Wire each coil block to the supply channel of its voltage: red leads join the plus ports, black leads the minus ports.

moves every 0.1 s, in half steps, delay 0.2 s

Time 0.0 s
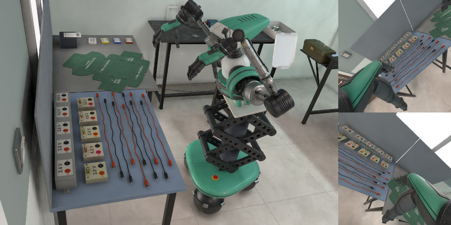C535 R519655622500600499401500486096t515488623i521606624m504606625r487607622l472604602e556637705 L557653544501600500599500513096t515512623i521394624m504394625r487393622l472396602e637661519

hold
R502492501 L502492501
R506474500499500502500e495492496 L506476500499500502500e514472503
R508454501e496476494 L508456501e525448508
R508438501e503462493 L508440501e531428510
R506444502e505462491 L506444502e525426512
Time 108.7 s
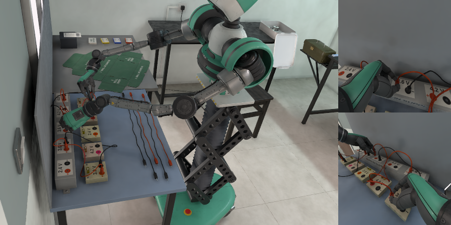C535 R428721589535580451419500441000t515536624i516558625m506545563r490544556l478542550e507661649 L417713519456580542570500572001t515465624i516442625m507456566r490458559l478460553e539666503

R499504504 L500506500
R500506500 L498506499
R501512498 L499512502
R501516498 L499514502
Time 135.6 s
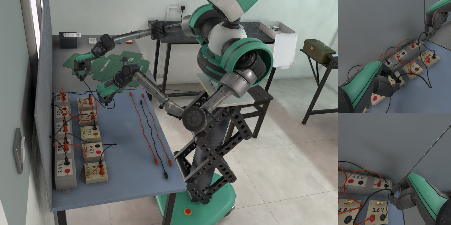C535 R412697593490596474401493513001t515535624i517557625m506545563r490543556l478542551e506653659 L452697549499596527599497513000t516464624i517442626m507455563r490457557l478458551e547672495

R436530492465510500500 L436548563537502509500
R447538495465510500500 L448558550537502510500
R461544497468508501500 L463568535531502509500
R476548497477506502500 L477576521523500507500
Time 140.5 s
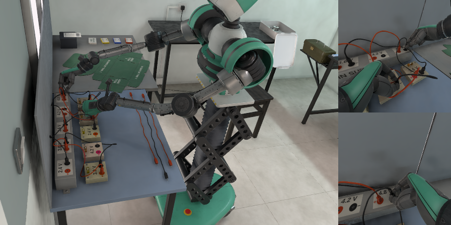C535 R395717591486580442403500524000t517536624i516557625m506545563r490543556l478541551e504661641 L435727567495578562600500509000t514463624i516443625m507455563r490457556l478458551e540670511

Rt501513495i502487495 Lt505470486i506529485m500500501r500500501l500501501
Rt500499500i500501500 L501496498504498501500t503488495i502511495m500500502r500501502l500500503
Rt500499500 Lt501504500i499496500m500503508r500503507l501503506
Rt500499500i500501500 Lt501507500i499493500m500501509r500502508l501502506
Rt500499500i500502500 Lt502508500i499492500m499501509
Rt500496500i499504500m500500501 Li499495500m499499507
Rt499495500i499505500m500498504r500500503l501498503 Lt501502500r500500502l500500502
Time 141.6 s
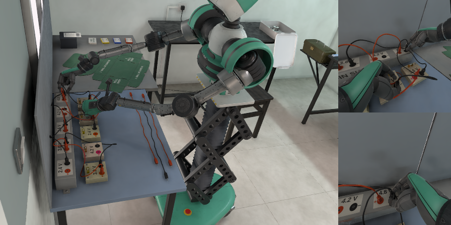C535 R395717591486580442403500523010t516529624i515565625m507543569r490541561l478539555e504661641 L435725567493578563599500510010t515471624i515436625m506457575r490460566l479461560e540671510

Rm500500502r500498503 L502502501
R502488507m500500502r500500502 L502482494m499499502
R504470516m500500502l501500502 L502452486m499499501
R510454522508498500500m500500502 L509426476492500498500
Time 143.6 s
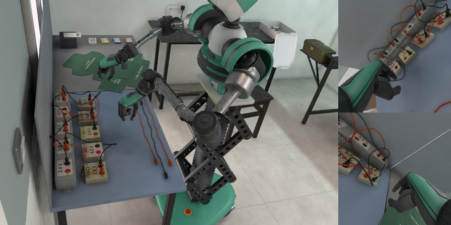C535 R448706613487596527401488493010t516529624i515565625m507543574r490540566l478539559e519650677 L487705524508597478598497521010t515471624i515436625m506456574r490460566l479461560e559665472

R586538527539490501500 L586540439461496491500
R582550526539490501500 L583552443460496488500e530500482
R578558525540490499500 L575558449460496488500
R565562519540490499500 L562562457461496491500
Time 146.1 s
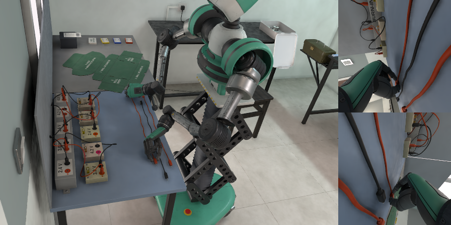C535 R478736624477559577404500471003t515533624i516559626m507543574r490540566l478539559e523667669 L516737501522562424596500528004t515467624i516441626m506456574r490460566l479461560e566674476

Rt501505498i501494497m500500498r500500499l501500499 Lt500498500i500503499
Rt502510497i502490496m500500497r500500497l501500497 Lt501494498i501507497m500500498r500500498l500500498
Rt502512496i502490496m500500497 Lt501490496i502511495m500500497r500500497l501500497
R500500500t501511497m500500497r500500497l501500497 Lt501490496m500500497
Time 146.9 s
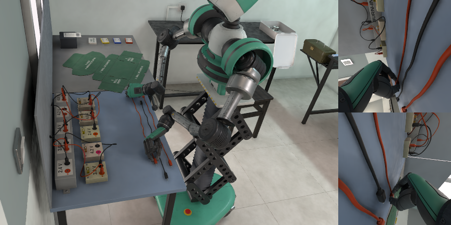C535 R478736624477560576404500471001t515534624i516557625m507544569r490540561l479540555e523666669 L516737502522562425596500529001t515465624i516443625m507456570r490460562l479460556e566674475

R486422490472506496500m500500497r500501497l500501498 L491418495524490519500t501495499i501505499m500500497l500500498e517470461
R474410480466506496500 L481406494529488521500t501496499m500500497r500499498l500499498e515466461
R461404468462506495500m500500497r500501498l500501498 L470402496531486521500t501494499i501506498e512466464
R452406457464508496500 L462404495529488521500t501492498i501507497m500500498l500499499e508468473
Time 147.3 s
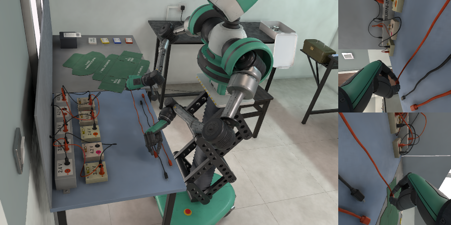C535 R475722622480574565403497475001t515534624i516557625m507544566r490541558l479540553e523658676 L514722501519576437593506535002t515466624i516443626m507456566r490460559l479460553e569668468

R445412447466508496500 L455410496527488520500t501493498i501506498r499499499e502472480
R438422441466506496500m500501498r500501499l500501499 L452420494527488520500t501495499i501504499e498476485
R431432435466506496500 L445432495527488520500m500500501r500499500l500500501e495480488
R426446431464506496500 L441444494529488521500m500500502r500500501
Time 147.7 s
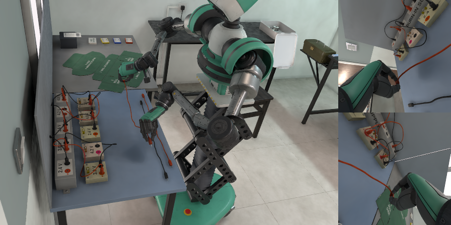C535 R464705611485588545402494481001t515534624i516557625m507544564r490541557l478541551e519653676 L505705501511589456589511545002t515466624i516443626m507456564r490458558l478459552e570662463

R425464428464506496500r499501499 L440462493529488523500i500505498
R423480428462506495500e467510455 L440480493531486523500
R423490426461506497500e470512452 L440492493531488523500
R423496426461506497500e473516449 L440498493531488523500
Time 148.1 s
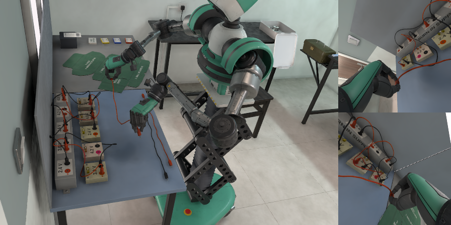C535 R449697596490597522401493487001t515534624i516557625m507545562r490542556l478542551e512654667 L493697501500597476582513555002t515466624i516443625m507456566r490458559l478459553e570660462

R423500426461508497500e476518445 L440498493531488523500t501494498i501506498
R423502426461508497500 L441500496531486523500t501493498i501507498m500500499
R423502426461508497500 L440500493531486523500t501492497i501508497m500500498r500499499l501500499
R423504426461506497500 L440504493531488523500t501491497i502509497r500499498
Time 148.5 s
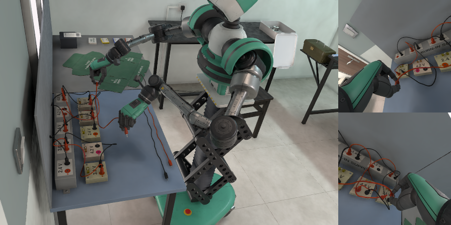C535 R434696580493600496400493494001t515534624i516557625m507545562r490542556l478542551e507657656 L479697500486599497575512565002t515466624i516443625m507456566r490458559l478459553e570662463

R423510428461506497500 L440510493530488525500t501490497i502510497m500500498l500499498
R427516429461508497500 L443520496530488525500t501489497i502510497r500499498e503516511
R431524435463508498500 L447532495531486523500e505518512
R439530443463508498500 L454544495531486523500m500499499
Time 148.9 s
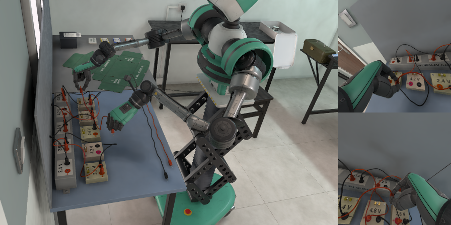C535 R418697564496595469400496500001t515535624i516557625m507545562r490542556l478542551e503660641 L467699500470594516567508574001t515465624i517443625m507456564r490457557l478458551e570665465

R453540455463508498500 L464556496531488523500
R463544469467508499500 L474566497525490522500
R476552481475506499500t501511497i502488496r500501500 L484574498520492516500
R488550490485504500500 L492576500512494510500
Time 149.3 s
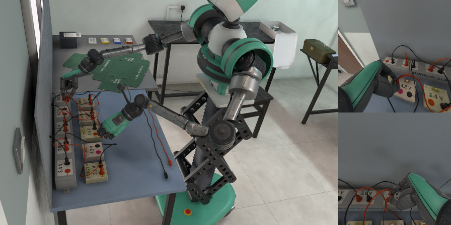C535 R408703553496584446400499506001t515535624i516557625m507545562r490542556l478542551e502661629 L458708500455583532559501581001t515465624i517443626m507455563r490457556l478458551e572670468

R497546497494502500500 L498566499505496505500
R500532500 L500546500e501510511
R499516502 L502522501t501493498i501509497
Lt500496499i500506498m500501501
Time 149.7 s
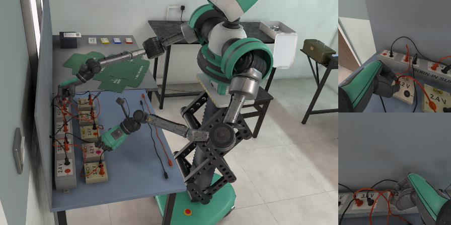C535 R406712551495580441400500507001t514534624i516556625m507545562r490543556l478542551e503663625 L456722500450579535557499582001t515465624i517443626m507455563r490457556l478458551e574675472

Lm500501502r500501501l501501501
L500500500m500501503r500501502l501501502
hold
hold
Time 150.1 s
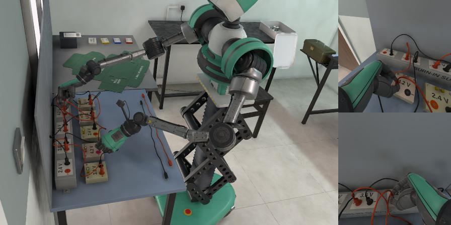C535 R406712551495580441400500507001t514534624i516556625m507545562r490543556l478542551e504663624 L457722500450579535557500582002t514466624i516443625m507456565r490458557l479459552e574675472

hold
hold
R499502502499500498500 L498498499506500502500
L496500499508500502500
R499502502 L499502498506500502500
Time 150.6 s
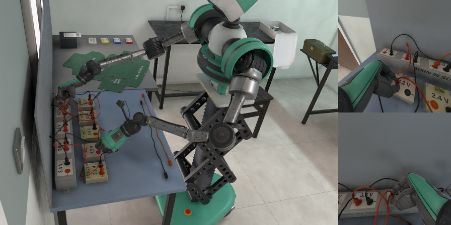C535 R406712551495580441400500507001t514534624i516556625m507545562r490543556l478542551e504663624 L457722500450579535557500582002t514466624i516443625m507456566r490458558l479459553e574675472

R500502500 L500502500m500500501r500500501l500501501
R500504500 L500502500
R500506500 L499506502
R500510500 L500512500
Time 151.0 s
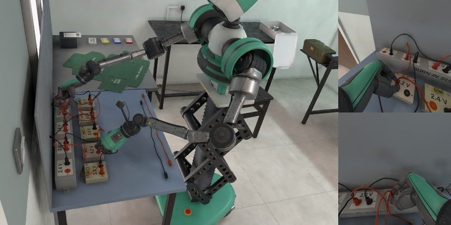C535 R406713552496580440400501507001t514534624i516556625m507545562r490543556l478542551e503663624 L456723500449578538557497582002t514466624i516443625m507456566r490458559l479460553e574675472

R500514500 L502516501
R500512500 L502512501
Lt501494498
L498506499500500500500t501493498i501507498m500500499l500499500
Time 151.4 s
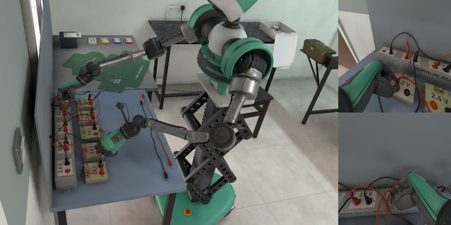C535 R406715551496580440400500507001t515534624i516556625m507545562r490543556l478542551e504663623 L456724500449577538557497582002t515466624i516443625m507456567r490458559l478460554e574675473

R500508500 Lt501492498i501508498m500500498r500500499l500499499
Lt501491497i502509497m500500497r500499498l500499498
Lt501490497i502510496
Rt502519494i503482493m500500501r500500501l501500501 Lt502484495i503516494
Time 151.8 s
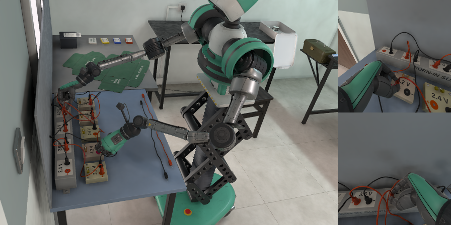C535 R406715552496580440400500507001t515534624i516556625m507545562r490543556l478542551e504663623 L456725500449577538557498582001t515466624i516444626m507456565r490458559l478459553e574676473

Rt504530487i506471485m500500502 L500506500t503472488i505527487m500500501
R500510500t505536482i508465480m500500501 Lt504464482i506534480m499500500
R500512500t505536481i508465479r500500499 L501508498r499500499
R500514500 L502512499i507534480m500499499
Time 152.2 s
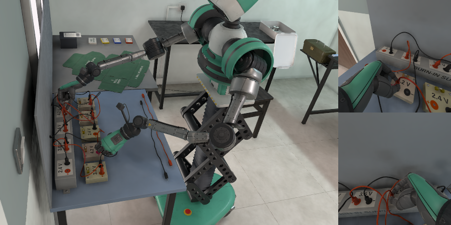C535 R406715552496580440400500507000t515535624i516556625m507545564r490543557l479542551e504663622 L456725500449577538557498582000t515465624i517445625m507456564r490457557l478459552e574676473

R499520502i508464479m500500499 L501518498t505464482m500499499l500499499
R500522500 L501524498i507535479
R501526502501500498500 L501526498
R502530501 L501530498
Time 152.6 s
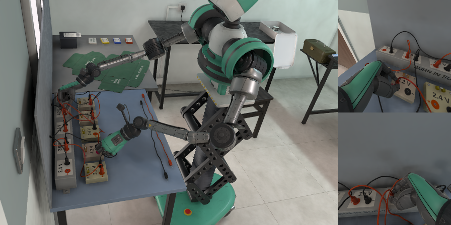C535 R406716552496580440400500507000t516536624i516556626m507545563r490543556l479542551e504663622 L456726500448577538557498582000t515465624i517445625m506455563r489457557l478458551e574676474

R500534500 L501532498
R500534500 L498528499
hold
R500532500
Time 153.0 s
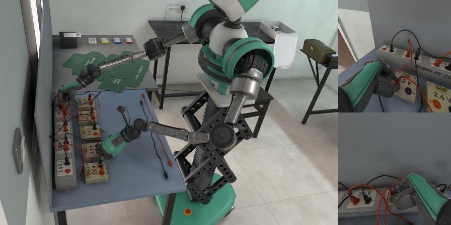C535 R406717552495579439400499507000t517537623i516556626m507545563r490543556l479542551e504663620 L456728500448576538557498582000t516465624i517445625m506455563r489457556l478458551e574677474

hold
hold
R501522498 L498518499
R501514498 L498510499
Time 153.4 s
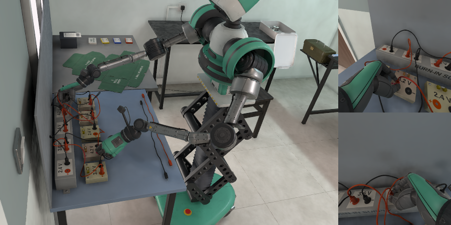C535 R406717552495579439400499507000t518537623i516556626m507545563r490543556l479542551e504663620 L456728500447576538557498582000t516465624i517445625m506455563r489457556l478458551e574677475

R501504498 L498502499
R502498499 L500496500
R502498499 L500496500
L500496500
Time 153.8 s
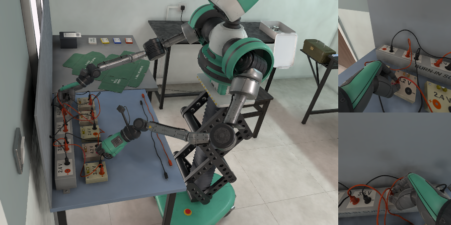C535 R406717552496580440400500507000t517537623i516557626m507545563r490543556l479542551e504663622 L456727500449577538557498582000t516465624i516445625m506455563r489457556l478458551e575677474

Lt504470487i506529485m500500499r500499499
Lt502477491i504523490l500500499
Lt503473489i505526488
R500498500t503532485i507466481m499500501 L500500500t503475490i504523489m500500501l500501500
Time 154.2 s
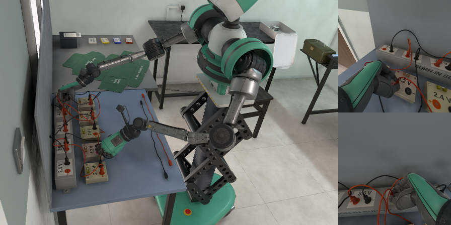C535 R406717552496580440400501508000t516537623i516557626m507545563r490543556l479542551e504663622 L456727500449577538557497582000t515465624i516445625m506455563r490457556l478458551e575677474

Rt501518493i504480491m500498503r500500503l500500501 Lt502487496i502511495m500499503r500500503l501501501
Rt499501499i500498498m500497507r500497505l501498506 L500502500t501501499i499497499m500503507r501504506l502503505
Rt499495501i499505500m500499510r500498505l501498507 Lt500505500i498492500m500502509r500503509l501502506
R499496498t499495501i499505500 L500494500t500506500i498491500m500501507r500502507
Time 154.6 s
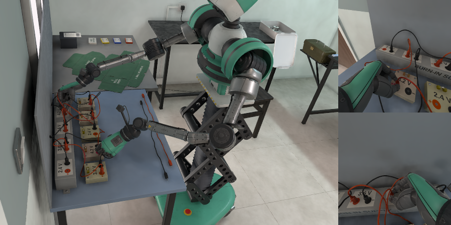C535 R406716552496580440400501507000t516536624i516557626m507544565r490543558l478542552e504663622 L456727500449577538557497582001t515465624i517444625m506454565r490457557l478459551e575677474

R499488498t499496501i499504500r500500502l500499503 L500482500t501505500m500500505r500500505l500500503
R499484496r500500502 L500472500t500502500i499497500m500500502r500500504
R499482496t501500500i500500499r500500502 L500468500i500500501m500500501l500500502e498486485
R499486496t500501500i500499500r500500502 L500476500i500501500
